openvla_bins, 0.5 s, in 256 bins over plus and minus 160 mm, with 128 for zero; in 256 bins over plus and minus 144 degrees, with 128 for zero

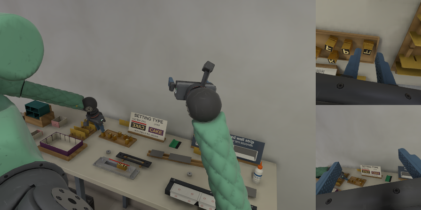R 102 -76 792, -6 -36 93, 99 6 9, 110. L -359 151 1488, 15 74 66, -83 -27 49, 28. Camera 859, 4 -90 -43

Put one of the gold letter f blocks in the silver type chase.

128 128 128 128 128 128 255 130 134 133 128 128 128 66
